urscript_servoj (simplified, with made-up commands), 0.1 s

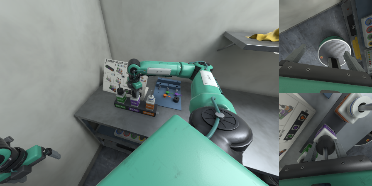R joints 74 65 -74 118 -96 94 149, 498 -327 165, 0 0 -100, -99 12 0, 47. L joints 53 53 -59 129 73 -103 68, 436 232 119, 0 0 -100, 0 -100 0, 110. Torso joints 675. Base. Head -40 44. Camera 118 -53 629, 55 -46 -70, -64 -77 0
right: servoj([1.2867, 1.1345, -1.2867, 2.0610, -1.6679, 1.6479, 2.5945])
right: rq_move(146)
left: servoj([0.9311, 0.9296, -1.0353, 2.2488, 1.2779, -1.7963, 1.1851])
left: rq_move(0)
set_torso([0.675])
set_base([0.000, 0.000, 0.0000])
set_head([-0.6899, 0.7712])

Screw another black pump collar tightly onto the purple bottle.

right: servoj([1.2803, 1.1329, -1.2789, 2.0597, -1.6686, 1.6515, 2.7508])
right: rq_move(111)
